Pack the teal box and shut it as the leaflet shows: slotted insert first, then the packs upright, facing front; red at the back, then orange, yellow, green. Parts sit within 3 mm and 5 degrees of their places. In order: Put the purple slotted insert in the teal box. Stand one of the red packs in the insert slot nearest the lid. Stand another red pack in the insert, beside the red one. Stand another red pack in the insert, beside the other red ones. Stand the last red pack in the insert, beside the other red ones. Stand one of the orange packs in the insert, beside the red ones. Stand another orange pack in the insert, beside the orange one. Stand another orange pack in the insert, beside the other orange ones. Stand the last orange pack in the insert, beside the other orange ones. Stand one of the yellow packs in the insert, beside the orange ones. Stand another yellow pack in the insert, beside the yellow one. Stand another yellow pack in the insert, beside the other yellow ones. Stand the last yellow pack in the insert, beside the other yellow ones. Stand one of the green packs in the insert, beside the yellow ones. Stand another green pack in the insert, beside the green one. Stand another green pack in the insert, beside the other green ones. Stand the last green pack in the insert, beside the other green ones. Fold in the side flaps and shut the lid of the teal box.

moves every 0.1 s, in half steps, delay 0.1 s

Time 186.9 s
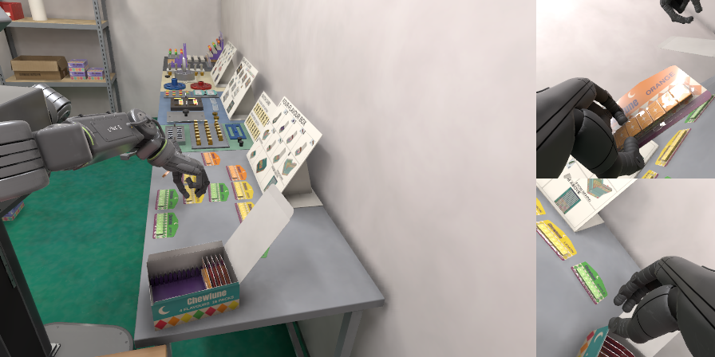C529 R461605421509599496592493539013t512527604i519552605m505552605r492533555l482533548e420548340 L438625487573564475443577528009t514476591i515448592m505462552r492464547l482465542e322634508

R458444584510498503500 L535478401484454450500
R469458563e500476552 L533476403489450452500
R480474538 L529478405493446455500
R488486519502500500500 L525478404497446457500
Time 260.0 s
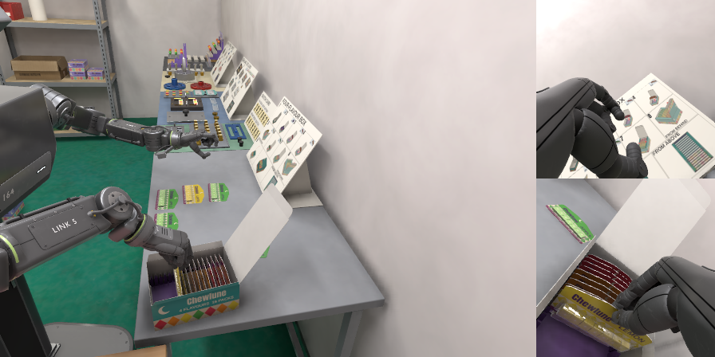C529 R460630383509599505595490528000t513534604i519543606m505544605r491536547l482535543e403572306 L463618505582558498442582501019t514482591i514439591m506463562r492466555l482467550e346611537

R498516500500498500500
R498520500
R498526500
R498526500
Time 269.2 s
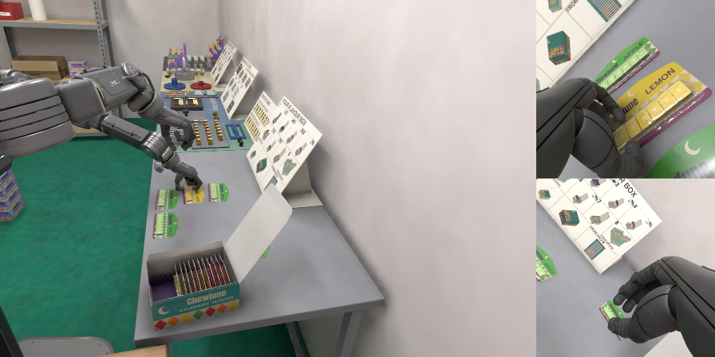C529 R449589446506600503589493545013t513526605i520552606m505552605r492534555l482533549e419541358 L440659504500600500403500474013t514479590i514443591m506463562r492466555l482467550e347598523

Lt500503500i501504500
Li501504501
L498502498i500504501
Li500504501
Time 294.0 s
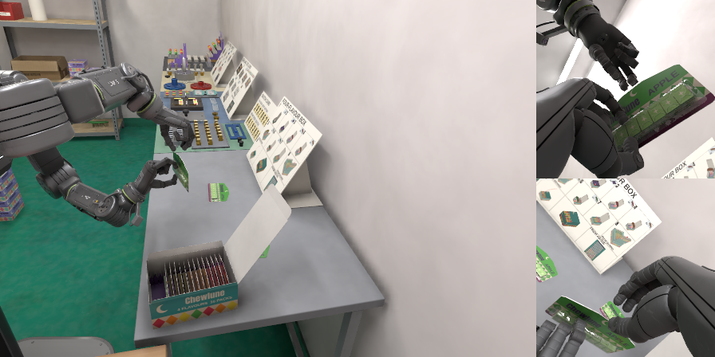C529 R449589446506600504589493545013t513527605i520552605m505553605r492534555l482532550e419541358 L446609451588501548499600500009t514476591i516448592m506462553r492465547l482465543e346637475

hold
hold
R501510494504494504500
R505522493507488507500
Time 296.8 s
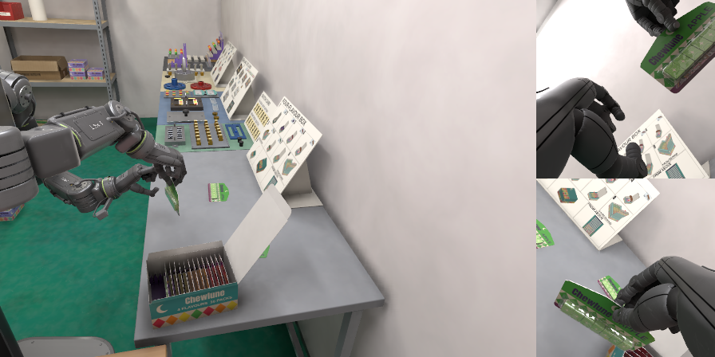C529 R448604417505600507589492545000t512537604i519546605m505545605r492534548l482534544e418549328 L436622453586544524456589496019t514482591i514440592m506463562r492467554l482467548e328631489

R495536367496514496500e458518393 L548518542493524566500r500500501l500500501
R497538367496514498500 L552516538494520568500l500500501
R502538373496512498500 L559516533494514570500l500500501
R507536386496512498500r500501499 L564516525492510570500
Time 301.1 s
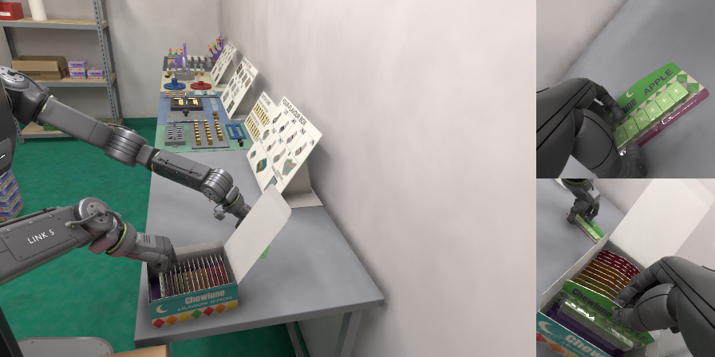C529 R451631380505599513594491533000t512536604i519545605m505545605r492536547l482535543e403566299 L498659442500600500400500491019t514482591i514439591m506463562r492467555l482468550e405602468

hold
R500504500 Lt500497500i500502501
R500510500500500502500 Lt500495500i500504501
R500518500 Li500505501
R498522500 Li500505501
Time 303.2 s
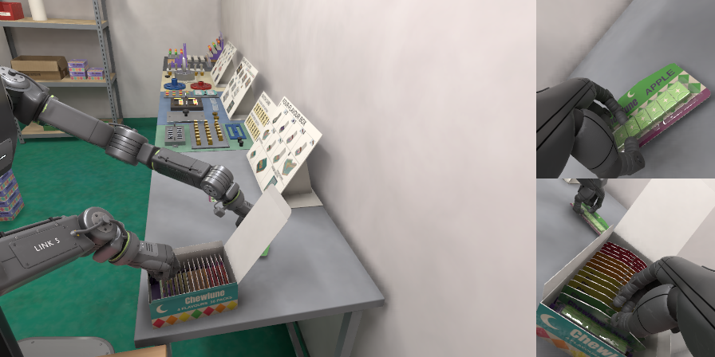C529 R452635380504599513594492533010t512529605i519552605m506551605r492536548l482534544e403567300 L498653442502600501400502492008t515476591i516448592m506463555r492467549l482466544e404602472

R496440538498498500500r500499503l500499503 L456394519510508461500m500499498r499499499l500499499
R495424564t501498500r500498503 L436406529512510449500
R494416592496496500500i501500500r500499503l500500501e549450564 L424424536511510439500
R492414608494494497500t500501500i501499500m500499500r500500504l501500503 L417440537509506435500
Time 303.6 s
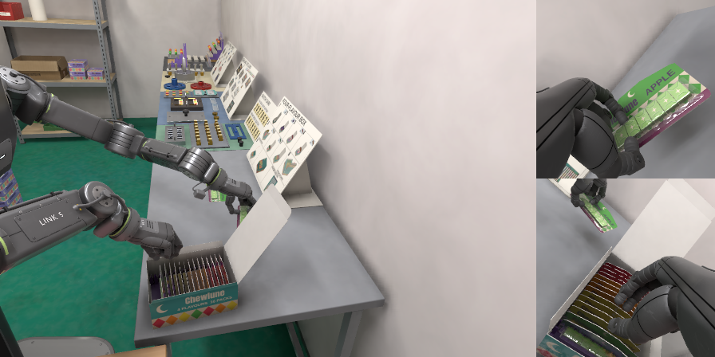C529 R451622390504599512594492534016t513525605i520554605m506554605r492533553l482533547e408561306 L489635447531595507405531498009t515476591i516449592m506462553r491466548l482465543e393607490

R493418616494492497500t500505499i500499500m500498500r500500502 L413450536508502432500r500499499
R493422618494492497500t500501500m500499500r500500501 L414458534508498430500
R492424620494492497500l500500501e541454613 L414462531508492430500
R492426622492492497500e533450616 L416464529508486430500
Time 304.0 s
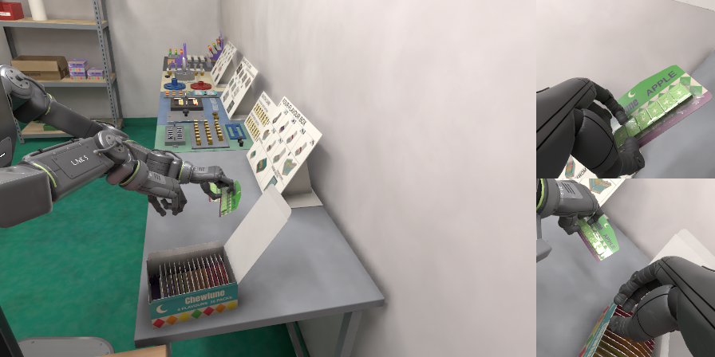C529 R450610408505600509592492538012t513528604i520553605m506552605r492534555l482533549e415555319 L477627453563577511423564500009t515476591i516449592m506462553r491465547l482465543e379612499

R492428622492492497500e523450619 L417466525508480432500
R492430622494492497500e515460620 L415466519508476432500
R491436616496492498500e505466613 L414466510509472435500
R492442606496494498500 L415462500511470435500e450544458
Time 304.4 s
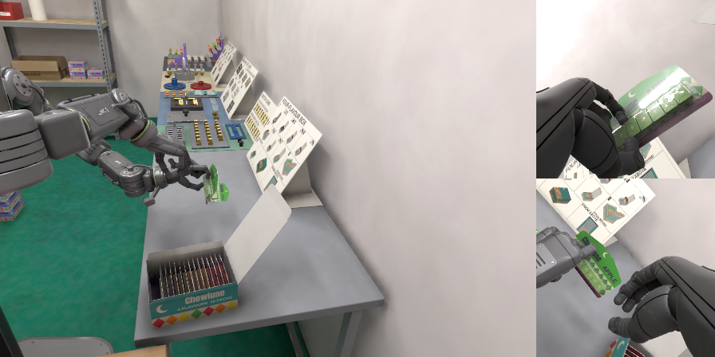C529 R449596433505600504590494544013t513527605i520553605m506552605r492534555l482533550e420544346 L461619458588540526460591496008t515476591i516449592m506462553r491465547l482465543e360622500

R493454582 L418462481513468439500e455554435
R496468556 L423462465512468445500e459558415
R499482528 L443470455511474457500e472552412
R499492510 L465478456508482469500e483538422
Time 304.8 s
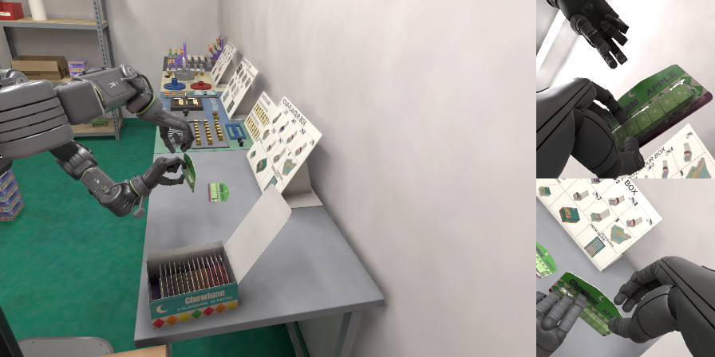C529 R448590445506600502589494545013t513527605i520553605m506552605r492534555l482533550e420541357 L449612456590511542490599498008t515476591i516449592m506462553r491465547l482465543e354629492

L483488470504490482500e494522449
L492494485
hold
hold
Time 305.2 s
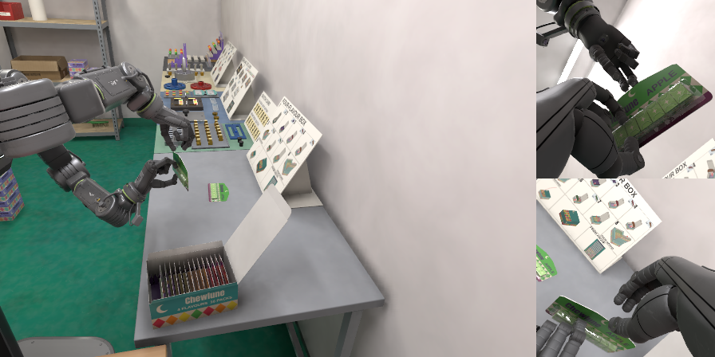C529 R449589446506600503589493545013t513527605i520553605m506552605r492534555l482533550e419541358 L446609451588500548500600500008t515476591i516449592m506462553r491465547l482465543e351634482

hold
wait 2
R498498496
R499498494
hold
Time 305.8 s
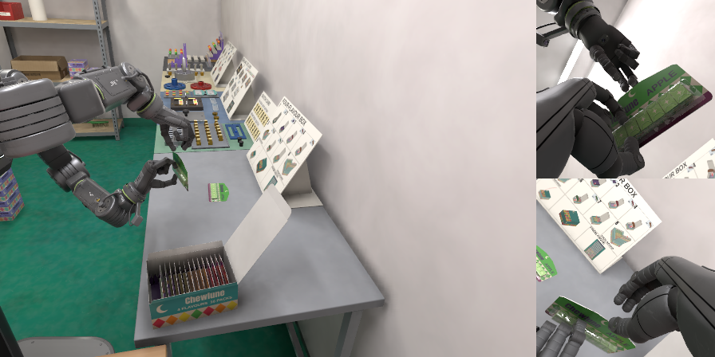C529 R449589446506600503589493545013t513527605i520553605m506552605r492534555l482533550e419541358 L446609451588500548500600500008t515476591i516449592m506462553r491465547l482465543e351634481

hold
hold
hold
R498510498502494502500
R500522496504488502500
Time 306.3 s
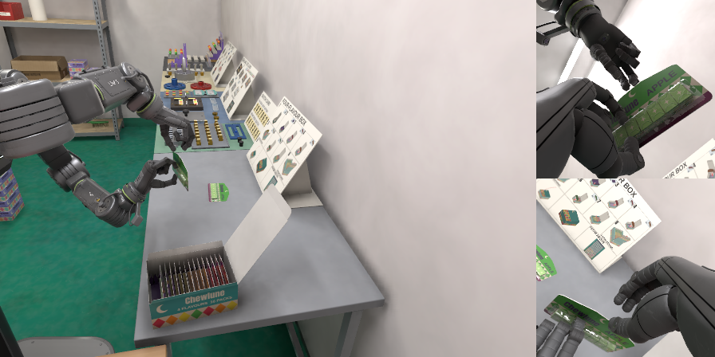C529 R449589446506600503589493545013t513527605i520553605m506552605r492534555l482533550e419541358 L446609451588500548500600500009t515476591i516449592m506462553r491465547l482465543e351634481

R500530496504490504500
R500530498504494502500
R498522498
R498514500t500503500i500498500m500497500
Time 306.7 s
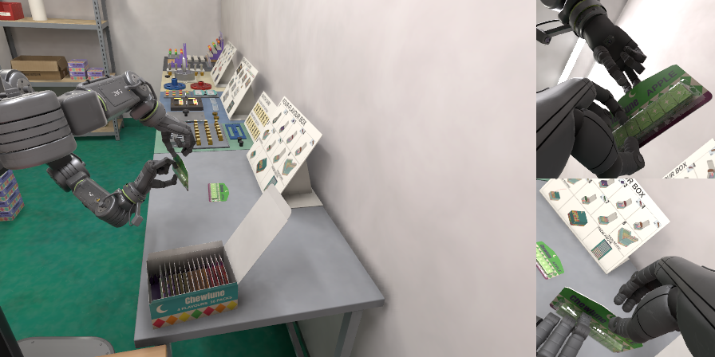C529 R449594445504600505587494550013t513527605i520553605m506552605r492534555l482533550e421545356 L446609451588500548500600500009t515476591i516448592m506462553r491465547l482465543e351634481

R496510498t500505500i500496500m500495500
R496508498t500505500m500495500
Rt500505500i500496500m500495500
Rt500505500i500496500m500495500
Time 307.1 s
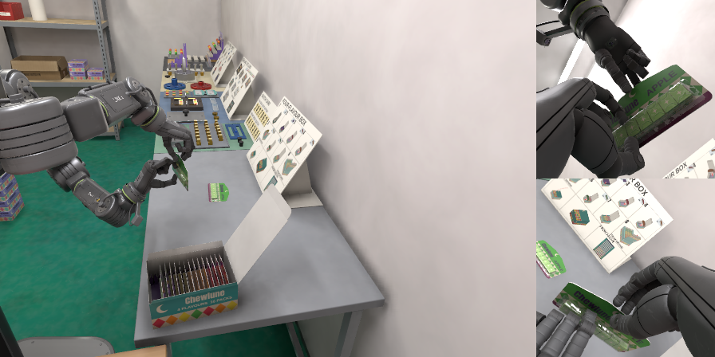C529 R449597445504600506586494550006t513531605i520549605m506548605r492534555l482533550e421547355 L446609451588500548500600500009t515476591i516448592m506462553r491465547l482465543e351634481

Rt500505500i500496500m500495500
Ri500495500m500499500 Lt500496498i500508496r500499500
R498498496t500503499i500497500m499498499 L498500496t500498500i500503499
R499500494t501508497i499498499m499496498 L497500494t500501500i500499500r500501500e494506485
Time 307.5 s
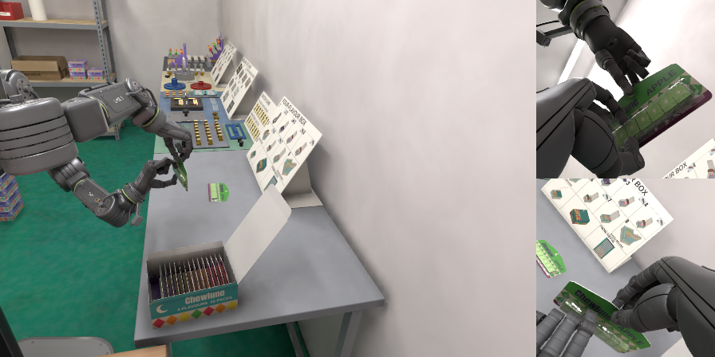C529 R449597445504600506586494550000t513534605i520545606m506545606r492534555l482533550e421547355 L446609451588500548500600500009t514476591i516449592m506462553r492465547l482465543e351634481

Rt501514494i499496497m499493496r500500498l500500498 L491498489t500501500r500501500e486510478
Rt502517493i499494497m499491496 L483498488t500502500i500498500e476510477
Ri499494497r500500497l501500498 L464500482t500503500i500498500e457514469
R496498496t501515494m500492496l501501498 L446504482t500506500i500493499m500500501r500500501l500500501e436514465
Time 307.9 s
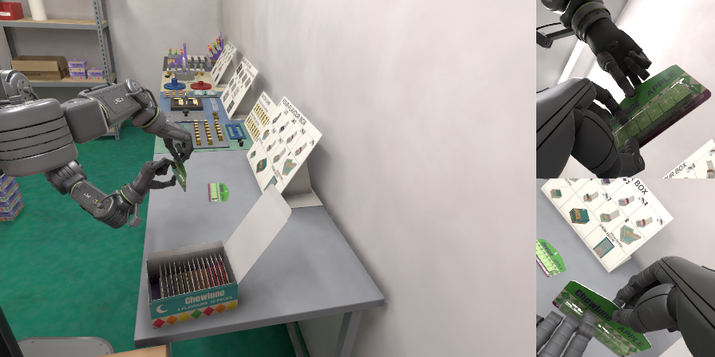C529 R449597445504600506586494550000t513536604i520545605m505544606r492534554l482533548e421547355 L445609450588500548500600500011t514478591i515447593m506462553r492465547l482465543e349635479

R496502481i498493497r500500498 L437514503t500504499i499493499m500501505l500502502e424508481
R494506463r500500498l500500498 L444526536500500504500t500501499r500501505l500501504e428494516
R492514433 L474536570494502519500i499498500m500500505r500501504l500501503
R490522406498504500500r500500498l500500498 L508538587488504537500m500500505
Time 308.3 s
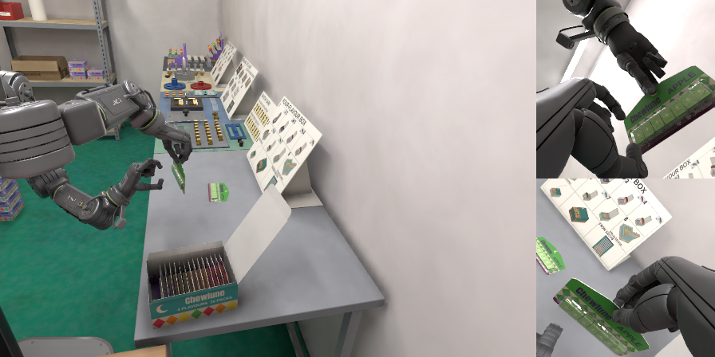C529 R449597442504600506586494550000t513536604i520545605m506544606r492534551l482534546e421547352 L435612450588501548499600500019t514483591i515440592m506463557r492466549l482467545e336637476

R489528382498508498500e490506396 L534536588482508550500r500500502l500500501
R489532368498512498500r500501498l500501498e481506385 L545534582480508556500l501500501
R489534362498514498500e473512382 L542532575479510560500m500500501r500500502l501500501
R489534362498514498500e465520383 L536530573479510560500r500500502l500500501
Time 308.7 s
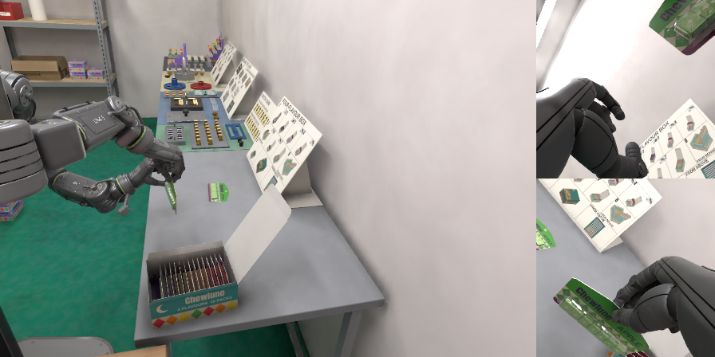C529 R447603420506600505589492546000t513536604i520545605m506544606r492534549l482534544e418549329 L440621468584534542468594489018t514482590i514439592m506463562r492466553l482467548e330633486

R491536364498514498500e457522386 L534524574477510562500l500500501
R493538366498514498500r500501499l500501499e448524389 L538520575477510562500l500500501
R498538373498512498500e443524399 L540516575479512562500r500500501l500500501
R503536384498512498500e442522411 L540514575479512562500l500500501
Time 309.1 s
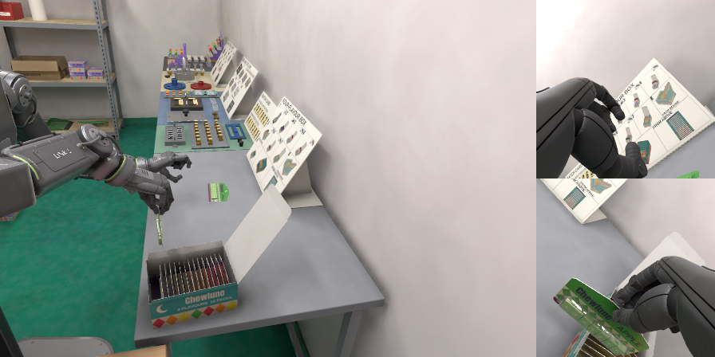C529 R446610396509600504592490538000t513536604i520545605m506544606r492535548l482535543e410553308 L447627481567568530435573481018t514482590i514439592m506463562r492466555l482467549e337625501

R510530413 L542514577479510562500
R514522443r499501499 L544518577477510564500
R511512473 L543526579477510562500
L543534581477510560500
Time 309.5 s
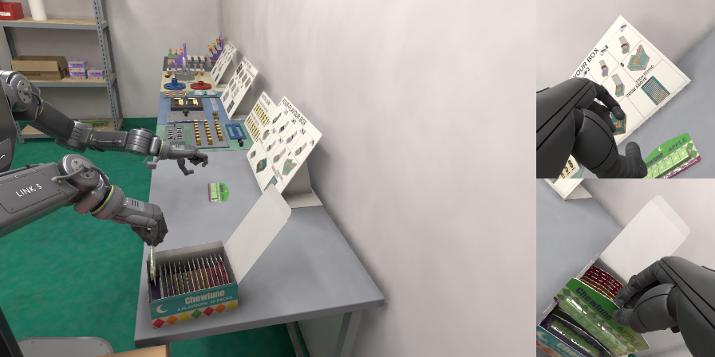C529 R448615382509599504593490534000t513536604i520545605m506544606r492535547l482535543e404556300 L453631493542589518413545479018t514482590i514439592m506463562r492466556l482467550e347613513

L540548575480508556500
L535558562480508548500
L524558539486506535500
L512548517492504519500
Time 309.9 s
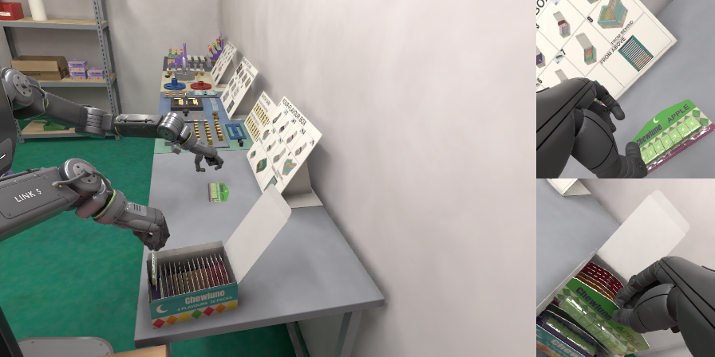C529 R449615380509600503594490534000t513536604i520545605m506544606r491536547l482536542e403556299 L460641508506600502402506481018t514482590i514439592m506463562r492466556l482467550e362604517

L504530504
L498514500
hold
hold
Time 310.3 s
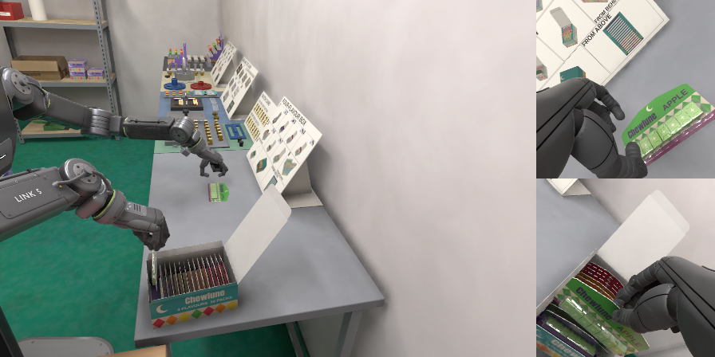C529 R449615380509600503594490534000t513536604i520545605m506544606r491536547l482536542e403556299 L461646509500600500402500482018t514482590i514439592m506463562r492466556l482467550e364605515

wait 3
R498500500
hold
hold
R498498500
hold
hold
R496510500498496498500 L498510500
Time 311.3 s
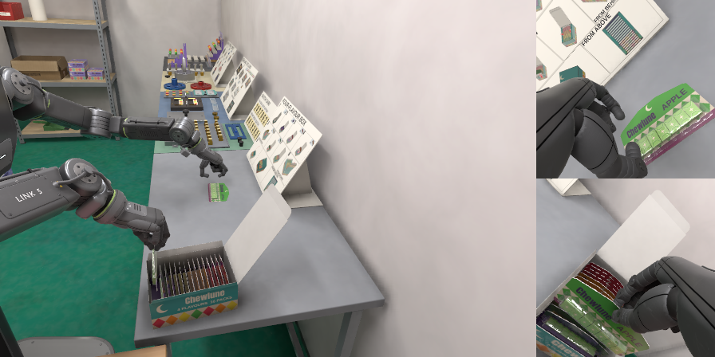C529 R449615381509600503594490534000t513536604i520545605m506544606r491536547l482536542e403556300 L461647509500600500402500482018t514482590i514439592m506463562r492466556l482467550e364605515

R494520499496492498500 L498522500
R494524499494490495500 L498534500
R496522500494492495500 L498538500
R496530500t501514494m499491495 L498538500
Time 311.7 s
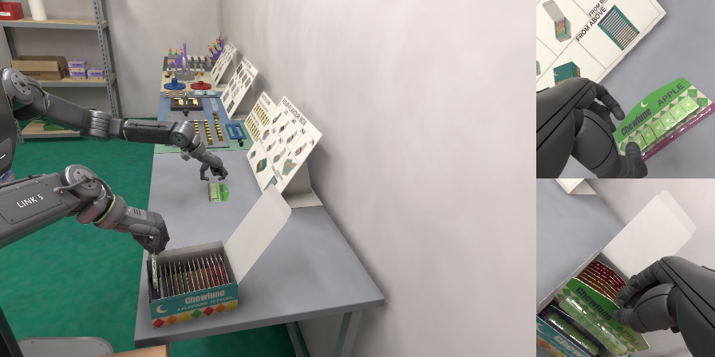C529 R449619381511599501592489538000t513536604i520545605m506544606r491536547l482536542e403558300 L461651509500600500402500482018t514482590i514439592m506463562r492466556l482467550e363606515

R496538500 L498534500
R498544498 L498528500
R498544498 L498522500
R498536500 L498514498
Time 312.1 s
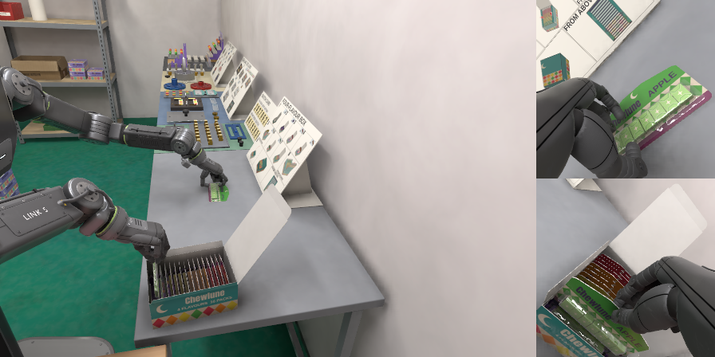C529 R449626381512599500591489540000t513535604i520545605m507543605r491536547l482536542e404561300 L461657509500600500402500482018t514482590i514439592m506463562r492466556l482467550e363609513

R498526500e505512507 L498508498
R498514500e504500502 L498504500
hold
R498500500
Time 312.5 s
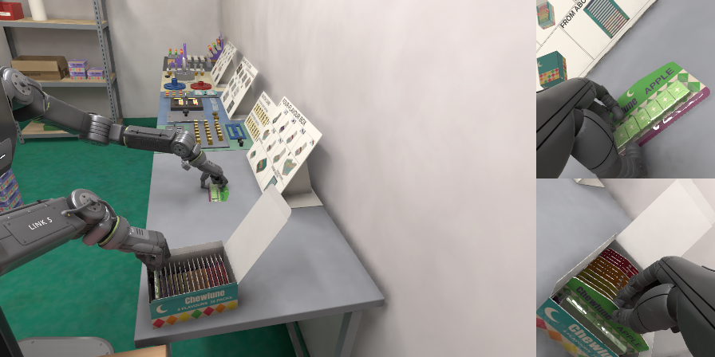C529 R449630381512599500591489540000t513535604i520545605m507543605r491536547l482536542e405564301 L461659509500600500402500482018t514482590i514439591m506463562r492466556l482467550e363609512

Li499500500
Rt501515494i499495498
R498500500 Lt500497500i500502501
R500504498500498502500 Lt500495500i500504501
R500510498498496504500
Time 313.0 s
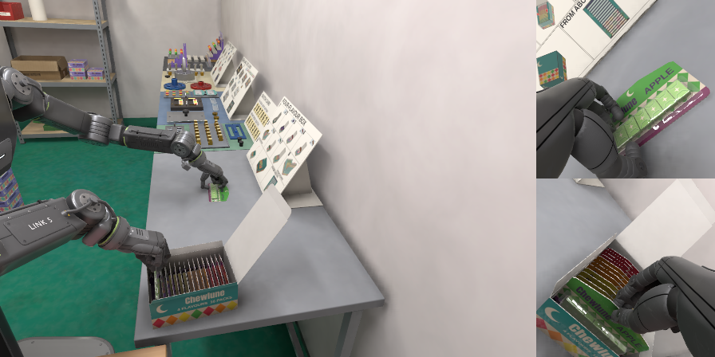C529 R449630381512599500591489540000t513535604i520545605m507543605r491536547l482536542e405564301 L461659509500600500402500482017t514481590i514440591m506463562r492466556l482467550e364609512

R500516498 Li500504500
R500522500 Lt500502500i500504500
R500524500 Lt500503500i501504501
R498524500 Li501504501
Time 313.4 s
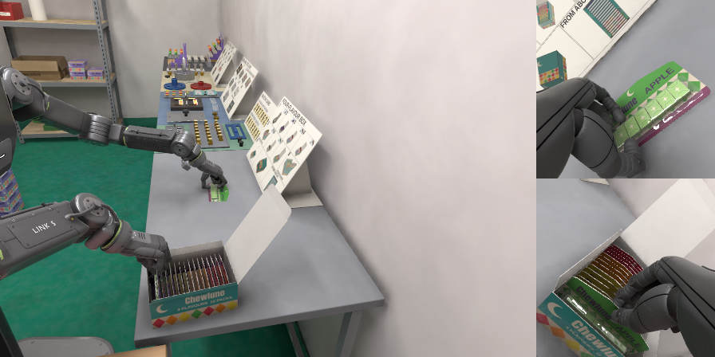C529 R449633380510599499591491541000t513535604i520545605m507543605r491536547l482536542e405565302 L461659509500600500402500482012t514478590i515445591m506463562r492466556l482467550e363609512

R498516500 L496500498i500504501
hold
Lt500497499i500501499r500500499
Lt501493499i501503498m500500498r500500498l501500498
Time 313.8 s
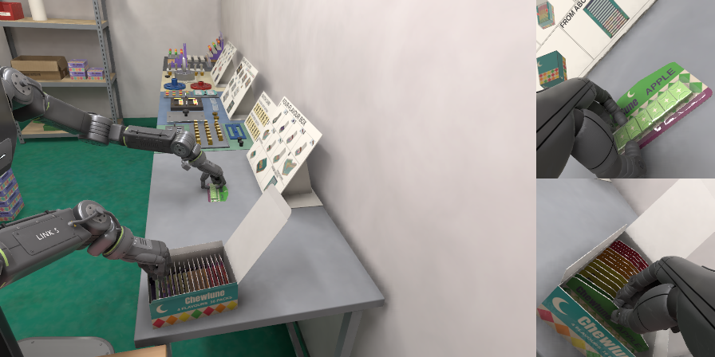C529 R449637381510599499591491541000t513535604i520545605m507543605r491536547l482536542e406567302 L461659509500600500402500482012t514481590i515449591m506463562r492466556l482467550e363609512

Lt501491498i501506497m500500497r500500497
R498500500t501511496i499496499m497493496
Rt500504499i500499500m499498499 Lt500492497i501509496m500500497r500500498l500500498
R498502500t500499500i500501500m501500500 Lt501493497r500500498
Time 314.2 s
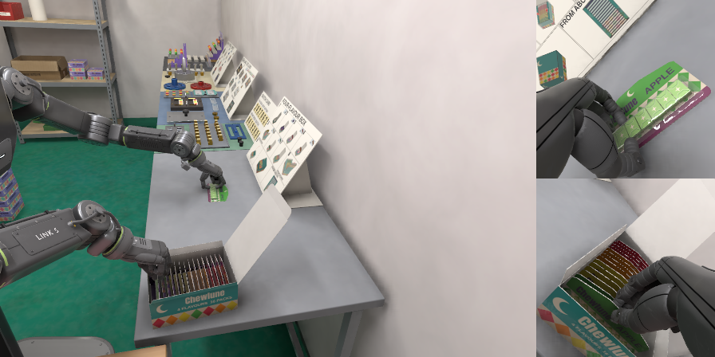C529 R449637381510599499591491541000t513535604i520545605m507544605r491536547l482536542e406567302 L461659509500600500402500482009t514477590i515449591m506463559r492466553l482467548e363609512

R500502500t500499500m501501500 Li502509496m500500497r500500498l500500498
Rt500498500i500502500m501502500 L500498500r500500498l501499498
R498492500t500498500i500503500m500503500 L500482500
R498482500t500495500i500507500m501507500r500499501l500499501 L498460498t500493497m500500498r500500498l500499498
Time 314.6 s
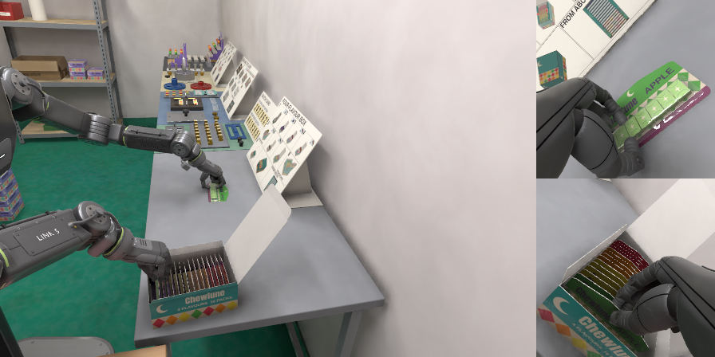C529 R449637381510599499591491541001t514533605i520547605m507545606r491536547l482536542e406567303 L461659509500600500402500482009t515477591i516448591m506463556r492467551l482467545e363609512

R498470504t499493500i500508500m499509500l501498502 L495424491503498490500
R497458512i500504500m499506499r500499505l500499503 L490398483508496481500
R496440534m498503500r500499504l501498504e520466522 L484392464512494465500m500499498r500499499l500499499
R497426560502500502500l500499505e531454542 L480400447518492452500
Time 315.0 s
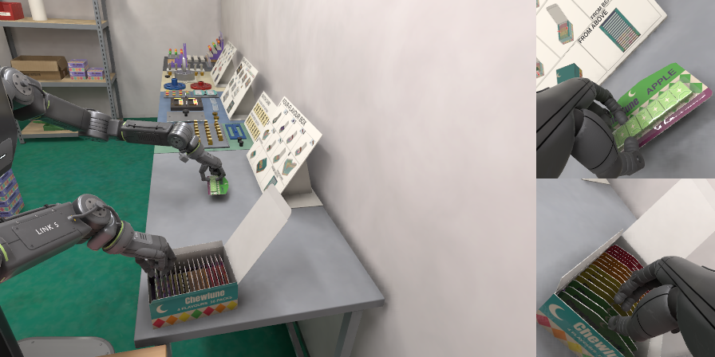C529 R449633382510599499591491541015t513526605i520554605m507554605r491535549l482534544e406565302 L461648508505600502402505481008t514476591i516448592m506463554r492467549l482466544e361606515

R498416586m499500500r500499503 L476418431521492442500
R498416602502498502500t500501500i500498501m499498500r500500504l500500503 L473434420521490438500r499499499
R497418612502496502500r500500502 L471444416521490436500
R499422615502496502500i500499500r500500502e540456595 L471450416522490434500
